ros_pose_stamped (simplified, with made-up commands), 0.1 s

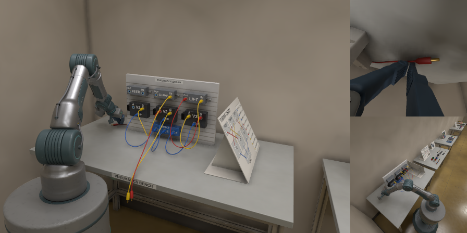R 751 317 21, 68 8 -73, -11 99 0, 4. Base. Camera -523 -722 593, 85 43 -31, 46 -89 3
pose: {position: {x: 0.7505, y: 0.3170, z: 0.0212}, orientation: {x: -0.051, y: 0.929, z: 0.022, w: 0.366}}
gripper: {position: 0.0037}
base: {forward: 0.0000, left: 0.0000, turn_left: 0.000}

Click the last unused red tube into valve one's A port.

pose: {position: {x: 0.7209, y: 0.3047, z: 0.0209}, orientation: {x: -0.050, y: 0.930, z: 0.021, w: 0.363}}
gripper: {position: 0.0068}
base: {forward: 0.0002, left: 0.0000, turn_left: 0.000}
